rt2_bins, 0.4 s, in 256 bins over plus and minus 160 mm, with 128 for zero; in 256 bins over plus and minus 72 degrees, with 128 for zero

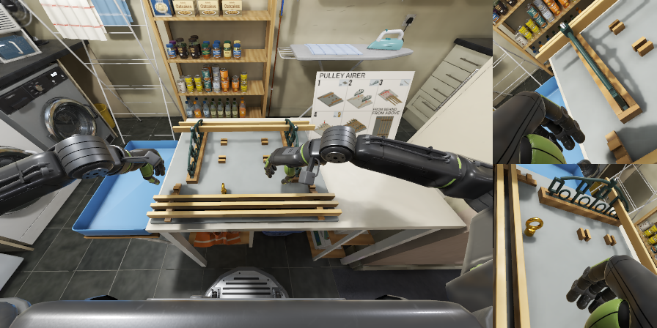R 411 -101 108, 1 1 -100, 59 81 1, 31, tips 15 24 124, 21 70 125, 4 70 125, -13 71 122, -27 73 109. L 399 276 128, -3 0 -100, -100 -2 3, 19, tips 15 -30 124, 21 -64 126, 4 -64 125, -13 -64 122, -28 -66 110. Base. Head 0 50. Camera 99 1 546, 64 0 -77, 0 -100 0

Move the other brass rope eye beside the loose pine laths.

0 147 45 136 128 129 84 170 128 128 128 128 128 128 128 128 128 128 128 128 128 128 128 128 128 128 128 128 128 205 128 128 128 128 128 128 128 128 128 128 128 128 128 128 128 128 128 128 128 128
